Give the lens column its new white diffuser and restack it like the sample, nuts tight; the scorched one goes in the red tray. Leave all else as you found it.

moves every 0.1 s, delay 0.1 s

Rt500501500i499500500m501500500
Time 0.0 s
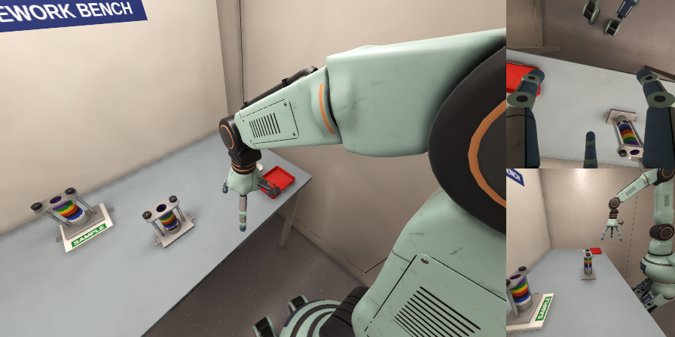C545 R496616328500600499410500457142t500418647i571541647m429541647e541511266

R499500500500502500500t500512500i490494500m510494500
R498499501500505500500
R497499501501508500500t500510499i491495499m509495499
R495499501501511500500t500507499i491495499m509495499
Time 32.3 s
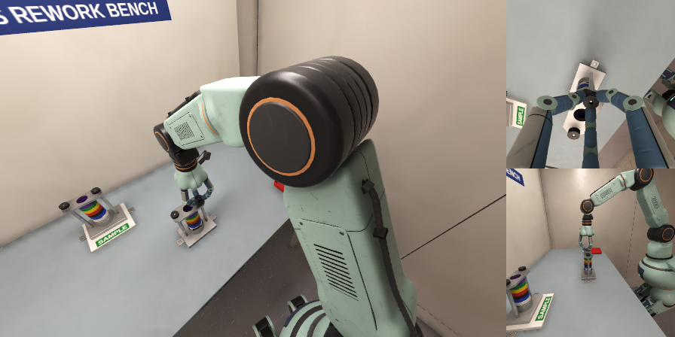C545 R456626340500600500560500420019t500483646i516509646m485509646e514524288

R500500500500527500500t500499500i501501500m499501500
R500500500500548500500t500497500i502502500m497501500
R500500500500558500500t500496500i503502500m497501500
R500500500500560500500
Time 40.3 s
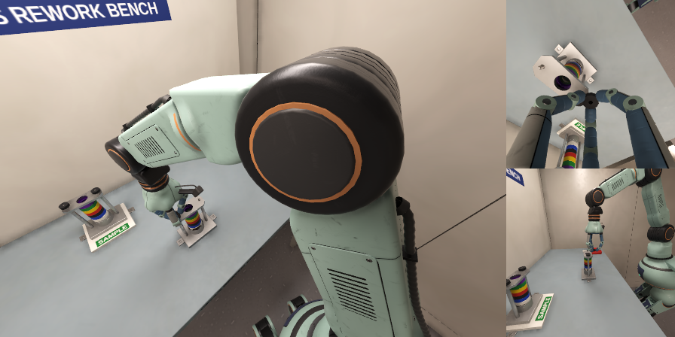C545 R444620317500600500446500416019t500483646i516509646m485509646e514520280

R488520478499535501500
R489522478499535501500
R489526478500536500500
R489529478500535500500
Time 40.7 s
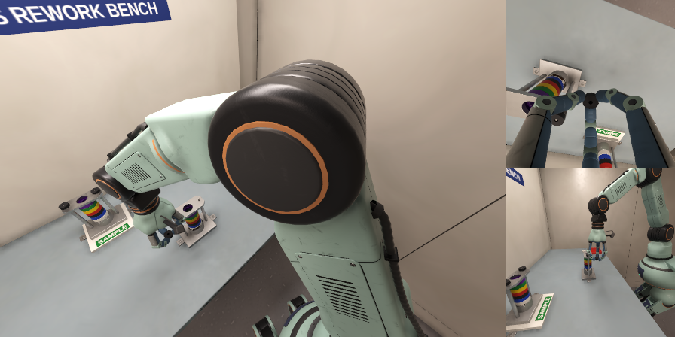C545 R438631307500600500408500461019t500483646i516509646m485509646e507523278

R488535478499535501500
R489539479499534501500
R491543481500529500500
R492545485500523500500
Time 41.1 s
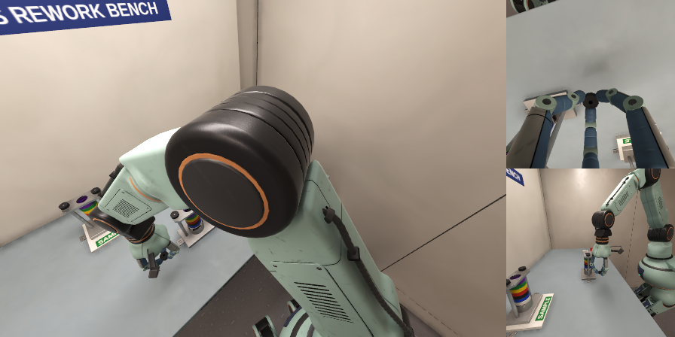C545 R434646298500600500400500505019t500483646i516509646m485509646e500527278

R495540491499515501500
R498532495500508501500
R500522498
R500513499500501500500i486490492m513492493
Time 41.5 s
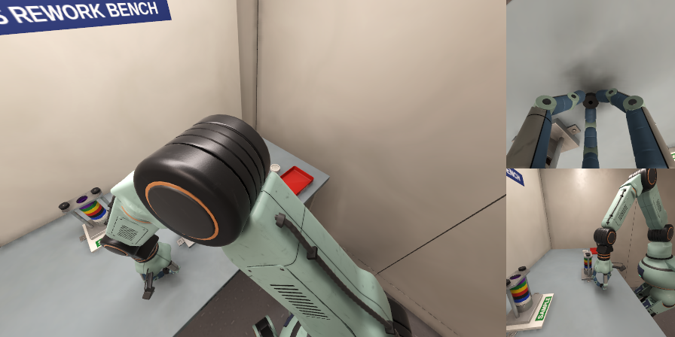C545 R433662294500600500403500525019t500483646i516509646m485509646e491535280

R499506500
hold
hold
Rt500509496i490492494m510494495
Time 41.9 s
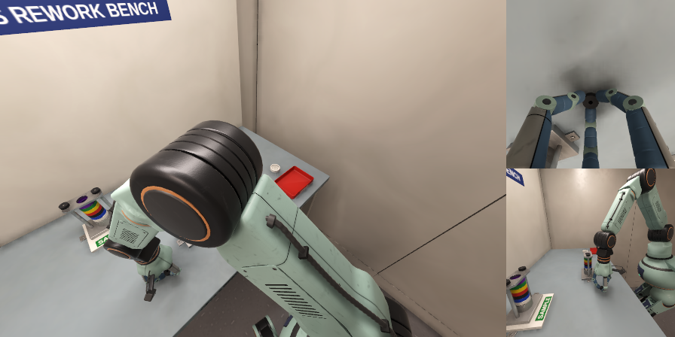C545 R432664294500600500403500525019t500483646i516508646m485509646e489537280

Rt500503499i496497499m503498499
Rt500499500i501501500m499500500
R500499500t500497500i503502500m498501500
R500495500t500495500i504502500m496502500
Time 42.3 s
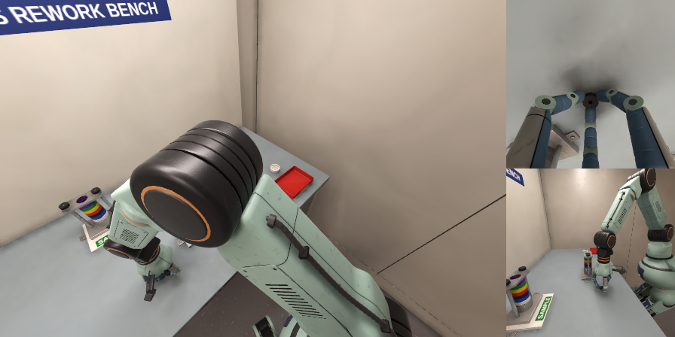C545 R432664294500600500403500525023t500480646i517510646m483510646e489537280

R500489501500501500500t500494500i505503500m494504500
R501478502500504500500m495503500
R501468504500509500500
R502459507500517500500
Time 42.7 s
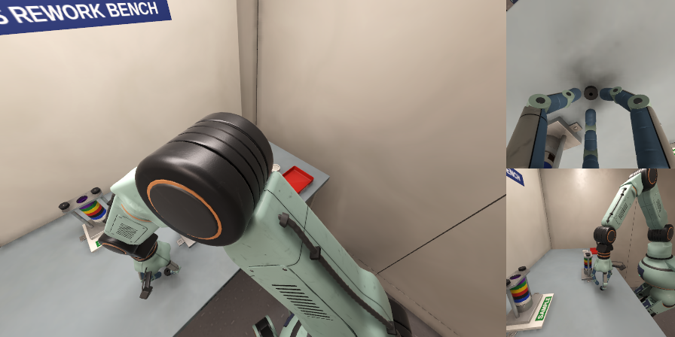C545 R433655295500600500405500531035t500475646i522512646m478513646e494532279

R503455511500525500500
R503457513499531500500
R504462514499534500500
R504469515500534500500
